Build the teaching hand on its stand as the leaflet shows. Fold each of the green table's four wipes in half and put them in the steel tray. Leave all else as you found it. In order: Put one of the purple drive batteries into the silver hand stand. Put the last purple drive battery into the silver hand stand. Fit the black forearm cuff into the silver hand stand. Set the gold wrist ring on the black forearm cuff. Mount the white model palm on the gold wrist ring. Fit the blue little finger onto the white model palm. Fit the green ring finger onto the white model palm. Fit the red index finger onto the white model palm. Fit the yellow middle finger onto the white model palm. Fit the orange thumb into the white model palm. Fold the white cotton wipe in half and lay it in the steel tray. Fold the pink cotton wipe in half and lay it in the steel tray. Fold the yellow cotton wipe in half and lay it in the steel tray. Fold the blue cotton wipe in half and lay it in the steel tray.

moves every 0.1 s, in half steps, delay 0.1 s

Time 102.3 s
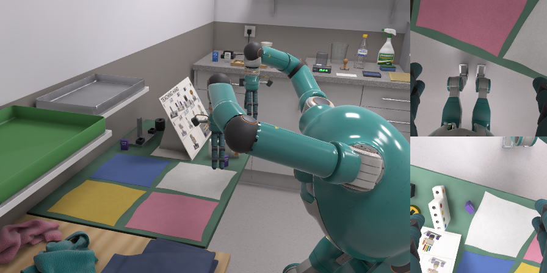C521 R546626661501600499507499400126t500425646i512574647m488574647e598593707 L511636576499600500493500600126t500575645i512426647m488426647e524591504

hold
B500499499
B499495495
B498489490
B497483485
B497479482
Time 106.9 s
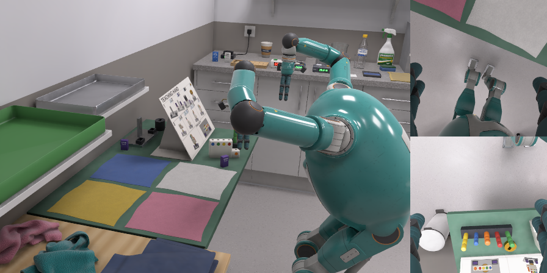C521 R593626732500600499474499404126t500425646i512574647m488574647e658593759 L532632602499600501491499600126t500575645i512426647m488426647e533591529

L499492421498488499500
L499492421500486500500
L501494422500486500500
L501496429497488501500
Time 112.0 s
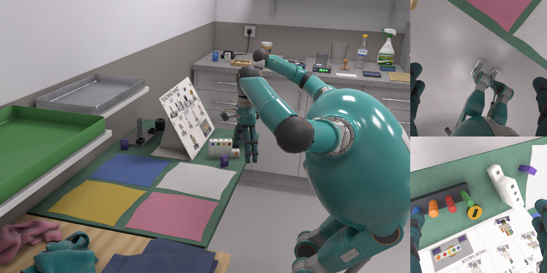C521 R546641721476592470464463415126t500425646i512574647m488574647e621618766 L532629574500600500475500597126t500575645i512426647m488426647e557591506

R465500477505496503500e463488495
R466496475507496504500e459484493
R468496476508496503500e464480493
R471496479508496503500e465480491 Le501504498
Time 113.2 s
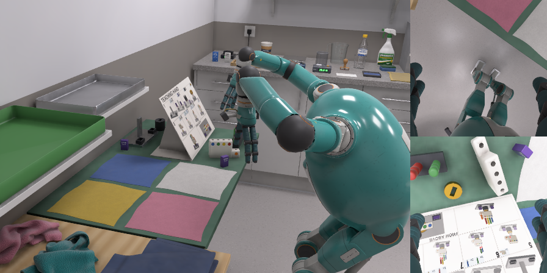C521 R527637709472595487472479406126t500425646i512574647m488574647e600603760 L533629574500600500475500597126t500575645i512426647m488426647e557591506

R484486492511500505500e484470487
R484488495509500504500e489468488
R487486498509500504500e490472489
R488486500511500505500e494476491
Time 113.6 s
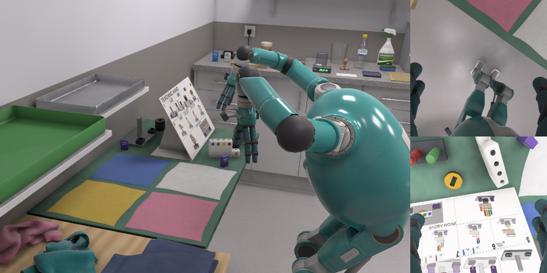C521 R524634708470595495473486405126t500425646i512574647m488574647e597596757 L532629574500600500475500597126t500575645i512426647m488426647e557590506

R490488501511500505500e493474488
R491490499511500502500e495472489
R490488501508500503500e495476489
R492488502508500503500e497478491
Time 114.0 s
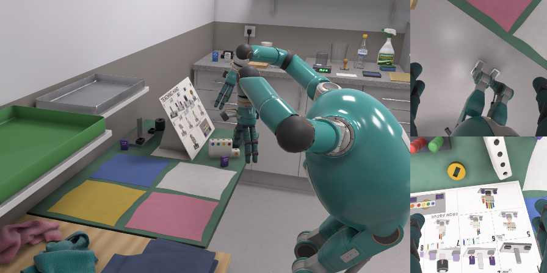C521 R521631708467594502473493404126t500425646i512574647m488574647e596591755 L532629574500600500475500597126t500575645i512426647m488426647e557591506

R493490503508502503500e497484493
R495490504507502504500e499486494
R496494502506500502500e501488496
R496492502504500501500e501488496
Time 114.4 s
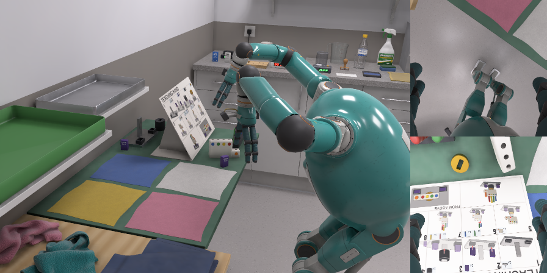C521 R520630709465593508473498404126t500425646i512574647m488574647e596587754 L532629574500600500475500597126t500575645i512426647m488426647e557591506

R496494502503502502500e501488496
R499496502
R500498500502500501500
hold
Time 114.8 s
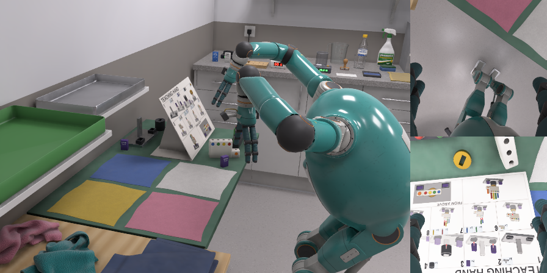C521 R520628709464593510472499404126t500425646i512574647m488574647e596586753 L532629574500600500475500597126t500575645i512426647m488426647e557590506

hold
hold
R501500491501496498500t500508500i500492500m500492500
R502500479499492497500t500512500i500488500m500488500
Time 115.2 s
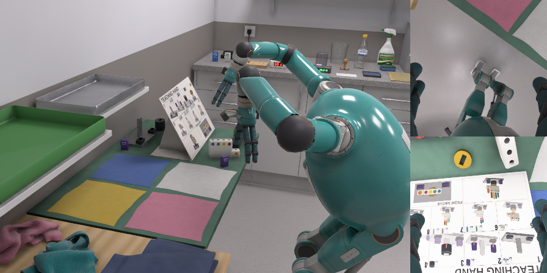C521 R520628709464593510473500404126t500427646i512571647m488571647e595586753 L533629574500600500475500597126t500575645i512426647m488426647e557590506

R501502465499488494500t500511500i500489500m500489500
R504504454500484493500t500508499i500490499m500490499
R505508448500480493500t500507500i500489500m500489500
R506510444501478491500t500506500i500489500m500489500
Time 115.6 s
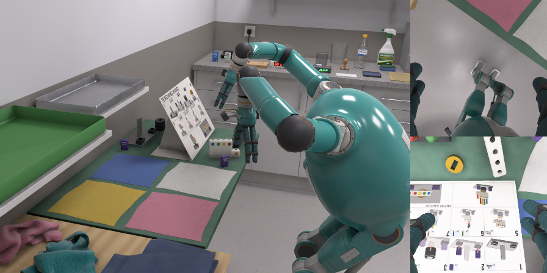C521 R520629700467594506485501401099t500440646i512556647m488556647e590585750 L532629574500600500475500597126t500575645i512426647m488426647e557590506

R507514442499478490500t500506500i500488500m500488500
R505516446499478490500t500507500i500489500m500489500
R505520448499476490500t500508500i500489500m500489500
R504522454499476490500t500508500i500488500m500488500e473500480
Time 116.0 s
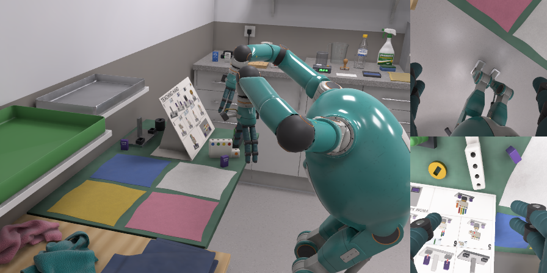C521 R522633687474597501502502400077t500449646i512543647m488543647e583586745 L532629574500600500475500597126t500575645i512426647m488426647e557590506

R503524459499476490500t500509500i500495500m500495500
R504524462501476491500t500509500i500495500m500495500
R503526466501478491500t500509500i500496500m500496500
R503526471499478490500t500505500i500499500m500499500
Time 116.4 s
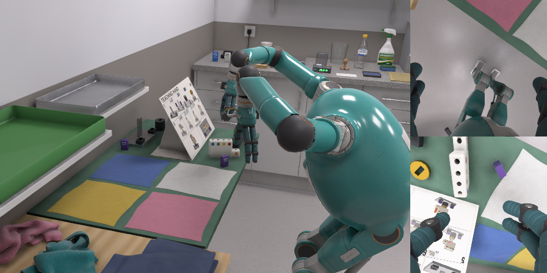C521 R523638679481598497520501402059t500459646i512535647m488535647e577587741 L532629574500600500475500597126t500575645i512426647m488426647e557590506

R502528475501478491500t500507499i500493499m500493499
R501532477503480492500t500503500i500499500m500499500
R503538478504480493500t500508499i500494499m500494499
R503542478504480493500t500502500i500501500m500501500
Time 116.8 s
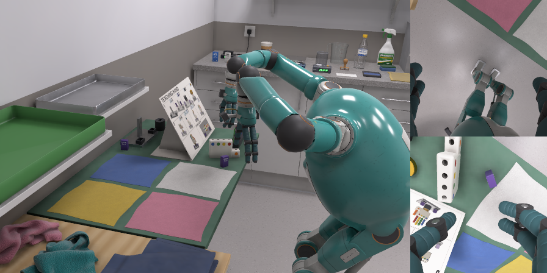C521 R523645673488599497535501406049t500466645i512531646m488531646e572590738 L532629574500600500475500597126t500575645i512426647m488426647e557590506

R500548481503480492500
R499552483503480492500
R501556484505480492500t500499500i500502500m500502500
R502556487505480492500
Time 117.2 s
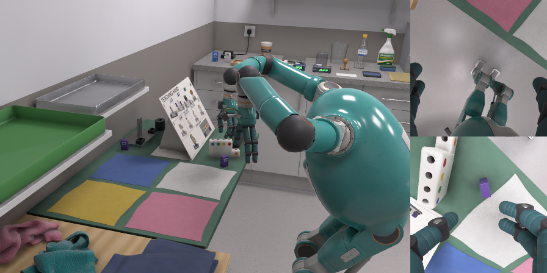C521 R524656670494600498549501413049t500467645i512532646m488532646e567596734 L532629574500600500475500597126t500575645i512426647m488426647e557590506

R501554491503482492500
R499548494502484494500e488518490
R501538498502488497500
R501524498501492498500
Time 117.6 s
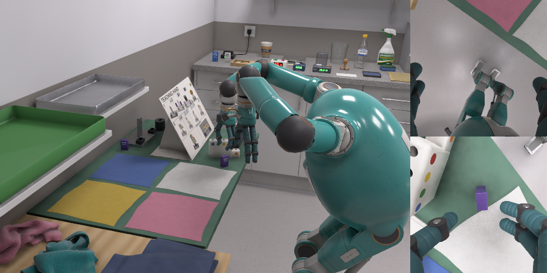C521 R524667668499600500559500419050t500466645i512533646m488533646e564600732 L532629574500600500475500597126t500575645i512426647m488426647e557591506

R501512498501496498500
R500504500
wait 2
R500502500t500505500i500495500m500495500
R500508500
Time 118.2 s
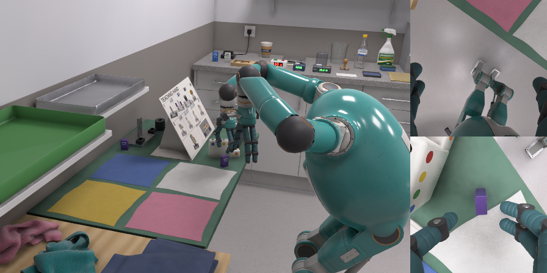C521 R524668668500600500561500421050t500466645i512533646m488533646e563601732 L532629574500600500475500597126t500575645i512426647m488426647e557591506

R500514500t500505500i500495500m500495500
R501518498t500504500i500495500m500495500
R501522498t500504500i500497500m500497500
R501526498500498500500t500513497i500490498m500490498
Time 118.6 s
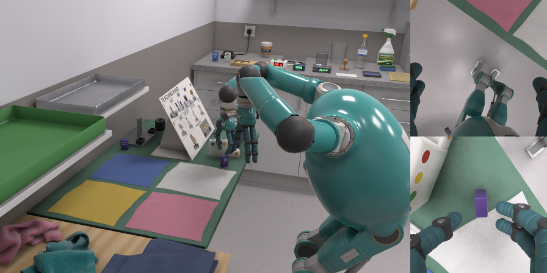C521 R524671668500600500561500420037t500472645i512527646m488527646e563603731 L532629574500600500475500597126t500575645i512426647m488426647e557591506

R501528498t500505499i500497499m500497499
R501526498t500498501i500501501m500501501
R500524500
R500520500
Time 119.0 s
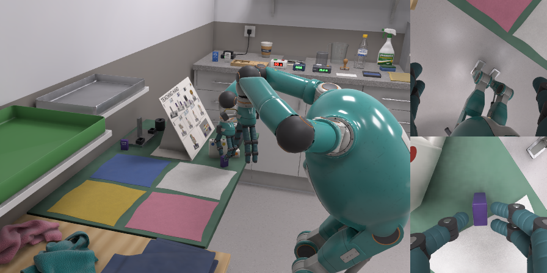C521 R525677668500600500561500421030t500477645i512524646m488524646e562606731 L532629574500600500475500597126t500575645i512426647m488426647e557591506

R500514500499500502500t500498500i500501500m500501500
R500510500
R500506500
hold
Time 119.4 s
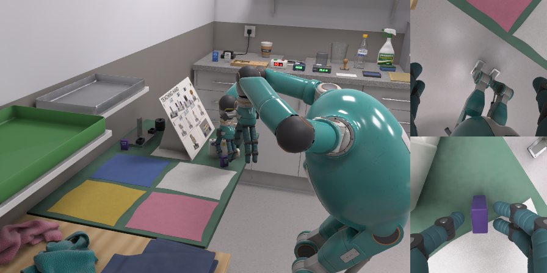C521 R524680668499600500561500421034t500474645i512525647m488525647e562608731 L533629574500600500475500597126t500575645i512426647m488426647e557591506

hold
Rt500504500i500496500m500496500
Rt500505500i500495500m500495500
Rt500505500i500495500m500495500
Rt500505500i500495500m500495500
